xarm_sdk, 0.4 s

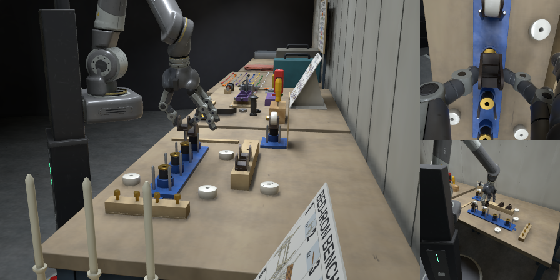R 237 -291 148, 11 17 -98, 84 -55 0, 28, tips 0 -26 175, 30 97 176, 0 25 178, -30 97 176. Base. Camera -207 -1558 443, 37 89 -26, 92 -39 -1
arm.set_servo_cartesian([236.8, -291.1, 148.3, 179.8, -11.7, 56.8])
arm.set_gripper_position(155)
arm.move_thumb(0.0, -25.8, 175.0)
arm.move_index(30.3, 97.0, 175.8)
arm.move_middle(0.0, 25.3, 177.6)
arm.move_ring(-30.3, 97.0, 175.8)
base.move(0.0, 0.0, 0.0)

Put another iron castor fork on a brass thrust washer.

arm.set_servo_cartesian([235.7, -289.4, 116.0, 179.3, -11.6, 56.9])
arm.set_gripper_position(74)
arm.move_thumb(0.0, -5.0, 167.1)
arm.move_index(30.3, 96.6, 176.0)
arm.move_middle(0.0, -7.5, 163.6)
arm.move_ring(-30.3, 96.7, 176.0)
base.move(0.2, 0.0, 0.0)
